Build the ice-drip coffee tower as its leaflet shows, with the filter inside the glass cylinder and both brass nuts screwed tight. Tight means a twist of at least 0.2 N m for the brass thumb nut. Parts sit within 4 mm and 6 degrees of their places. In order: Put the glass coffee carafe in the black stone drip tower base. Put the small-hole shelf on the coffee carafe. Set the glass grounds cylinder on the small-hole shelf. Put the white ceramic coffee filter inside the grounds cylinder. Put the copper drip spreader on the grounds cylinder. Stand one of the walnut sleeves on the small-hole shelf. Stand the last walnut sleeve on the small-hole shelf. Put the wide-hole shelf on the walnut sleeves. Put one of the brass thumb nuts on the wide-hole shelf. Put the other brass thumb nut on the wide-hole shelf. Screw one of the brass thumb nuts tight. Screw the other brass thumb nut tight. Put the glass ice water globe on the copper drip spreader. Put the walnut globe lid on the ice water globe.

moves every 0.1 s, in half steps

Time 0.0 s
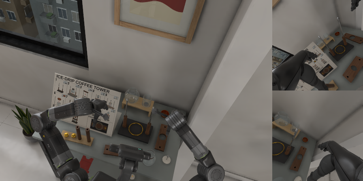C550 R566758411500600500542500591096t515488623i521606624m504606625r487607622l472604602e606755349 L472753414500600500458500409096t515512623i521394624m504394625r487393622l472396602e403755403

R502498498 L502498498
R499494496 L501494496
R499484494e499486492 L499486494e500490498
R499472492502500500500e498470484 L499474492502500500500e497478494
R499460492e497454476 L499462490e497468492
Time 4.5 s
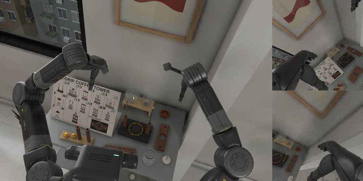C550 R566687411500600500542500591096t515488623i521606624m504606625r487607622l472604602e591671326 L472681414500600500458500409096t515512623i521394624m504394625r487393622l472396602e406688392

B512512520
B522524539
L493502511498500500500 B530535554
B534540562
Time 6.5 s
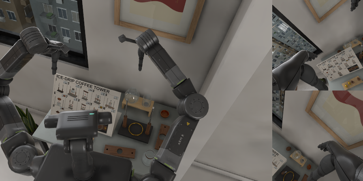C550 R520686453500600500518500598096t515488623i521606624m504606625r487607622l472604602e565671377 L428681433500600500481500402096t515512623i521394624m504394625r487393622l472396602e370688395

E467530
E434560
E404587
E391599
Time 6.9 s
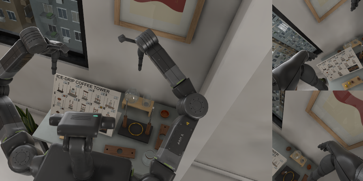C550 R519686453500600500518500598096t515488623i521606624m504606625r487607622l472604602e565671377 L428681434500600499481499402096t515512623i521394624m504394625r487393622l472396602e370688395

E400591
E429565
hold
hold
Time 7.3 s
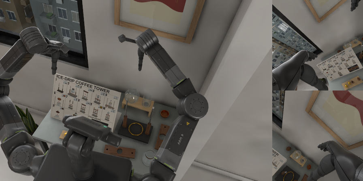C550 R520686454500600500518500598096t515488623i521606624m504606625r487607622l472604602e565671377 L428681434500600500481500402096t515512623i521394624m504394625r487393622l472396602e370688395

hold
hold
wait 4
Ri501500500r500487501l500497502
Ri502500500m501500500r500460494l502476507
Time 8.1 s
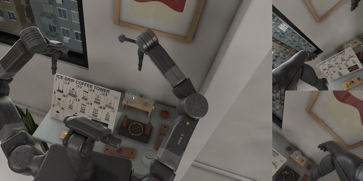C550 R519686454500600500518500598096t515488623i521606624m504606625r488604622l472604603e565671377 L428681434500600499481500402096t515512623i521394624m504394625r487393622l472396602e370688395

Rm502500500r502439468l506444494
Ri502500500m502500500r503448451l507439465
Rr502475452l504461454
Rr501495473l502489464
